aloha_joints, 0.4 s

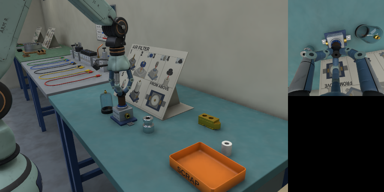R joints -13 12 108 -3 49 -35, 416 97 132, 0 0 -100, 64 77 0, 20, tips 0 -18 146, 16 9 146, -16 8 146. Torso joints 205. Base. Camera 19 -712 439, 50 79 -35, 83 -55 -6
[-0.226, 0.216, 1.893, -0.051, 0.860, -0.616, 0.14, 0.000, -0.018, 0.146, 0.016, 0.009, 0.146, -0.016, 0.008, 0.146, 0.205, 0.000, 0.000, 0.000]

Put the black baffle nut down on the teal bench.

[-0.225, 0.211, 1.896, -0.045, 0.857, -1.481, 0.04, 0.000, -0.003, 0.139, -0.001, -0.003, 0.136, 0.004, 0.001, 0.136, 0.205, 0.000, 0.000, 0.000]
